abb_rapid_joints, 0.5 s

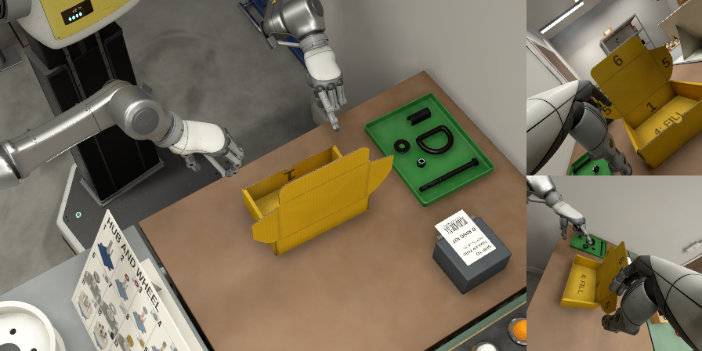R joints 73 54 -69 126 65 -58 36, 566 -32 326, 0 0 -100, 55 83 1, 45, tips 14 20 134, 25 81 136, 6 81 136, -11 82 131. L joints -4 52 -24 128 11 -37 37, 542 290 172, 42 -15 -90, -84 31 -44, 74, tips 9 10 133, 16 -112 134, 6 -47 80, -11 -43 71. Torso joints 851. Base. Camera 1345 -444 1646, -44 30 -85, 63 78 -5
T_ROB_R: MoveAbsJ [72.8,53.9,-68.9,126.3,65.0,-57.7,36.1], vmax, fine, tool0;
T_ROB_R: g_MoveTo 44.8;
T_ROB_R: Set_thumb [13.6,20.3,133.9];
T_ROB_R: Set_index [25.0,81.1,135.5];
T_ROB_R: Set_middle [6.2,81.5,135.6];
T_ROB_R: Set_ring [-11.2,81.7,131.2];
T_ROB_L: MoveAbsJ [-4.2,51.6,-23.9,127.6,10.9,-37.1,36.6], vmax, fine, tool0;
T_ROB_L: g_MoveTo 73.8;
T_ROB_L: Set_thumb [8.7,10.4,132.9];
T_ROB_L: Set_index [16.1,-112.2,133.7];
T_ROB_L: Set_middle [6.4,-46.9,80.1];
T_ROB_L: Set_ring [-10.9,-43.3,71.1];
Set_torso [850.7];
Set_base [0.0,0.0,0.0];

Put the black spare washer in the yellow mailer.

T_ROB_R: MoveAbsJ [72.8,54.5,-68.7,127.7,64.5,-58.1,37.0], vmax, fine, tool0;
T_ROB_R: g_MoveTo 44.7;
T_ROB_R: Set_thumb [14.1,20.2,133.9];
T_ROB_R: Set_index [24.9,81.5,135.5];
T_ROB_R: Set_middle [6.2,81.3,135.5];
T_ROB_R: Set_ring [-11.2,81.4,131.2];
T_ROB_L: MoveAbsJ [-5.1,51.6,-23.6,128.9,10.4,-37.5,36.7], vmax, fine, tool0;
T_ROB_L: g_MoveTo 73.3;
T_ROB_L: Set_thumb [8.5,9.9,133.1];
T_ROB_L: Set_middle [6.3,-47.3,80.1];
T_ROB_L: Set_ring [-11.0,-43.4,71.6];
Set_base [45.7,11.7,3.8];
